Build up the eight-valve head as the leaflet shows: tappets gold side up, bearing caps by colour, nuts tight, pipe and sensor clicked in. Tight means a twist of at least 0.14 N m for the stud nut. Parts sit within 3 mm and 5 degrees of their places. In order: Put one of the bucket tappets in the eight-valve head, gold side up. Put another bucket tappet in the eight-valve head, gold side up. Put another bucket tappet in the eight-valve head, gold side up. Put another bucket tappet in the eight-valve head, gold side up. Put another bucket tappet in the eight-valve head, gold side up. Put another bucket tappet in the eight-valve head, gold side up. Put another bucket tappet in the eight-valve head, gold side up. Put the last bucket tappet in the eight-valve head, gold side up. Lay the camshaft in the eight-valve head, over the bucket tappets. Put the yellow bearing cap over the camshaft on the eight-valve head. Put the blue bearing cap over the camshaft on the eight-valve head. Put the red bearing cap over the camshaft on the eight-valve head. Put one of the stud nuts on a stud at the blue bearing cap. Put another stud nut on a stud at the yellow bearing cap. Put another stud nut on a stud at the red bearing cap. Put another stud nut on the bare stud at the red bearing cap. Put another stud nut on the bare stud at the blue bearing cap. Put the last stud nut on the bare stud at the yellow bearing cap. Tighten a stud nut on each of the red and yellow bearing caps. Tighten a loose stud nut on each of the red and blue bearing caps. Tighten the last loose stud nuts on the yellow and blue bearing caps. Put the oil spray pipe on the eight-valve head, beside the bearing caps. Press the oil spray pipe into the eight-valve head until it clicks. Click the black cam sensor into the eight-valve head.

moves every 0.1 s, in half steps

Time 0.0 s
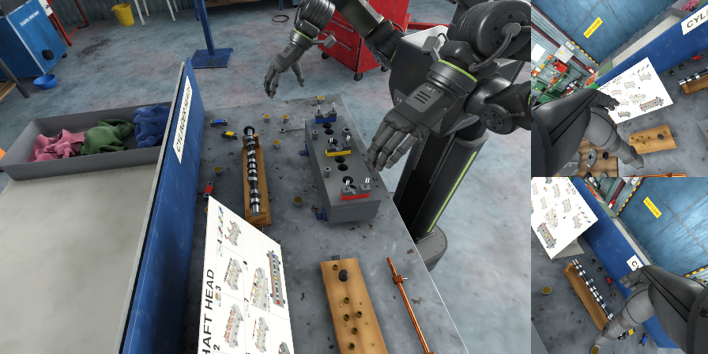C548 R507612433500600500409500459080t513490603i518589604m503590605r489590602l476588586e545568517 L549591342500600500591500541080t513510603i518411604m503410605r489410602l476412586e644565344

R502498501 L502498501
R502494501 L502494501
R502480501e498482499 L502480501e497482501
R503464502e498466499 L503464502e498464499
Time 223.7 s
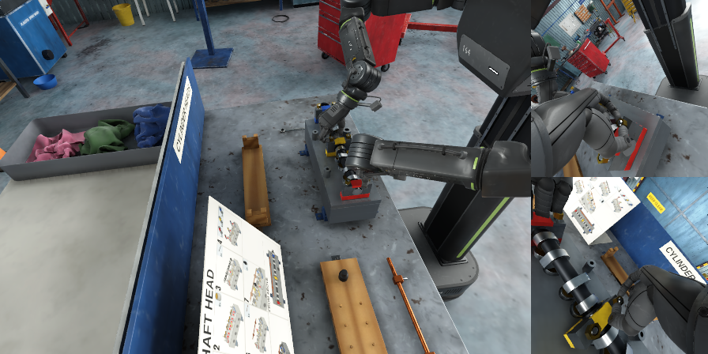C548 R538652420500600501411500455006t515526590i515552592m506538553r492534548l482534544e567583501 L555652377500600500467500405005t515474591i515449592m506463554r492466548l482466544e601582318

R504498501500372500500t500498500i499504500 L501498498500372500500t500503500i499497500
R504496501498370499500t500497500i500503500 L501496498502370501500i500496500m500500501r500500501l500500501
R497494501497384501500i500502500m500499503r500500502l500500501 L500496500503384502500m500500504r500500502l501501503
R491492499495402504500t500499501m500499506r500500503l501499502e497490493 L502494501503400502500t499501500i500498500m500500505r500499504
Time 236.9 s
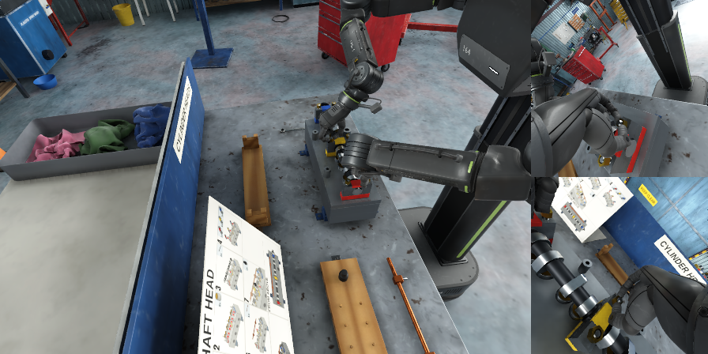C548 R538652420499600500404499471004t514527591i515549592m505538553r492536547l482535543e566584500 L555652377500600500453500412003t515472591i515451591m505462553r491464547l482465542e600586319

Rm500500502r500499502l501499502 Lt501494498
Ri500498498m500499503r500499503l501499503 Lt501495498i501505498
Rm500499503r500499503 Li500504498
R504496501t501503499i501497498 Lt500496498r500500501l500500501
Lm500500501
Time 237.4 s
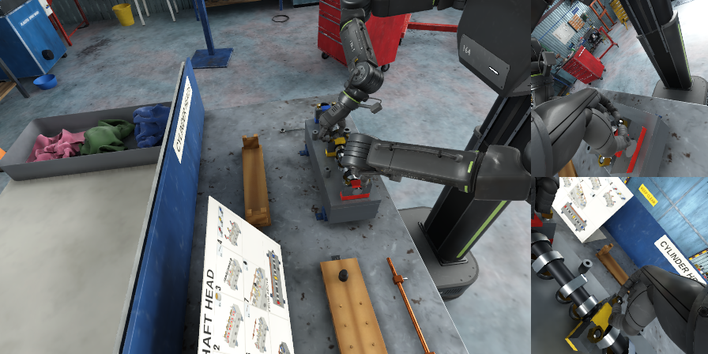C548 R538652420499600500404499470004t514526590i515549592m505537556r492535550l482534546e566584500 L555652377500600500453500412003t515473591i515451591m505462553r491464547l482465542e600586319

Rt501503499i501496498
Rm500500499r500500499l500500499 L502498501r500500501
Rt501504499i501495498 Lt501494498i501505498
Ri501494497m500501498r500501498l500500498 Lr500500499
Rr500500498 Lm500500499
R502500501500504500500t500502499i500497498m500500499r500500499l500501500 L502498501500504500500t500498499i500502499r500500499
R502500501500508500500t500499500i500501500m500499501r500500501l500500501 L503500502500508500500t500501500i500500499m500500501r500500501
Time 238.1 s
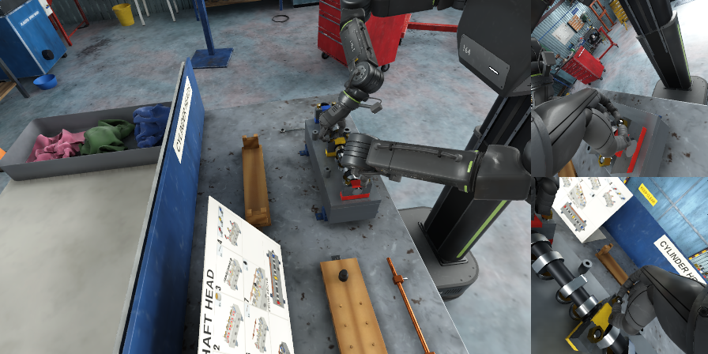C548 R538651420499600500404499471004t514527590i515550592m505537555r492535549l482534544e566584500 L555651377500600500452500412003t515473591i515451592m505462553r491464547l481465543e600586319

R502500501500476500500 L502500501500476500500i500499500m500500501
R502500501500428500500t500498500i500502500r500500501e507474533 L502500501500428500500t500502500i500498500
R503500499501388498500t500497500i500503500 L501500498500388500500t500503500i500498500
R504500501500370500500t500495501i500504500e502430523 L501500498500370500500t500504500i500496500
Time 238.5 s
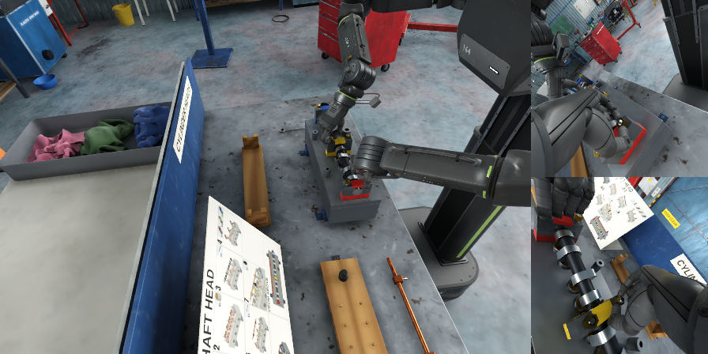C548 R539652420501600502422502437007t514524590i515552592m505536556r492535550l482534545e567581503 L555652376500600499488499401007t515476591i515448591m505462554r491464548l481465543e605586315

R503496499497372501500t500497500i499504500m500500502r500500502l500500501 L503498499502374501500t500503500
R497492501494390501500t500499500m500500503e495434482 L502496501503388502500t500501500i499498500e544486474
R490490501493408503500i499502500r500499502l500499502e499498497 L502496501503404502500i499498500m500501503r500501502l501501502e533478479
R489492498495420504500t500501500m500500503r500499502l501499502e506562513 L503496502503416502500m500500505r500501504l500501503
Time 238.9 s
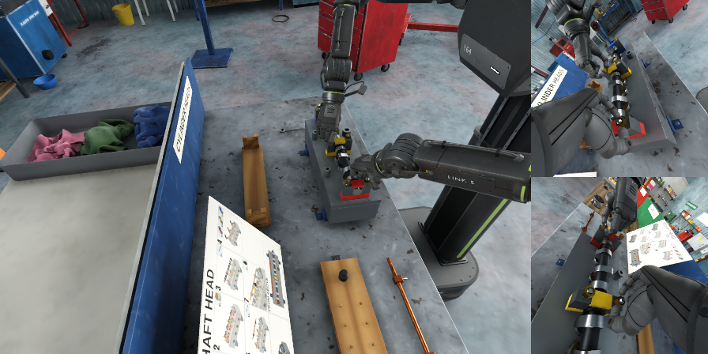C548 R538652420500600502472502404011t514522591i514556592m505536559r492534552l482533547e567571503 L555652376501600499548499412010t515477591i514445591m505463556r491465549l482466544e614582309

R497496498496412502500m500500503r500499503l501499502e508606513 L504496505502412501500m500500505r500500503l501502504e531514487
R503498502497394501500r500500502l500499502 L506496506502396501500m500500505r500500503l500500503
R506498502497376498500t501504500i501496500m500500502r500500502l500500502 L503496502502378501500t500496500i501504500m500501504r500501504l501501504
R507496500497362498500t501505500i501495500 L499494497502362504500t500495500i501505500
